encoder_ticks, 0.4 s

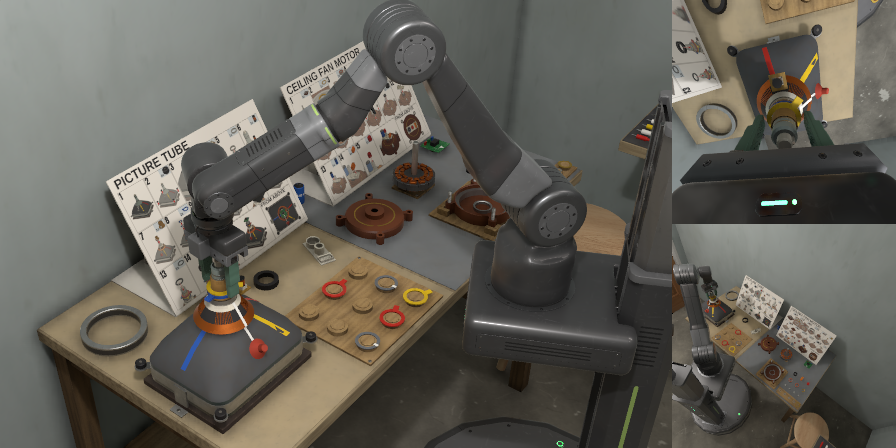R joints -28 45 72 0 63 151, 591 206 208, -1 -1 -100, -84 54 0, 56. Torso joints 493. Base. Camera 152 1361 1198, 16 -80 -58, -98 -20 0
1731,2565,2869,2045,2766,3764,56,493,0,0,2048

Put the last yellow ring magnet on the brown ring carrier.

1730,2542,2852,2045,2806,3764,56,493,0,0,2048
